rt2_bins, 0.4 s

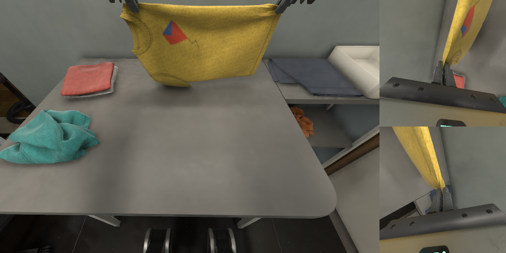R 622 -239 1060, 62 -1 -78, 78 -1 62, 4. L 625 146 1061, 62 -1 -78, -78 1 -62, 4. Base. Head 0 50. Camera 117 0 1175, 64 0 -77, 0 -100 0

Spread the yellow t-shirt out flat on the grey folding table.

0 93 128 101 128 134 128 251 94 128 100 128 135 128 252 128 128 128 128 128
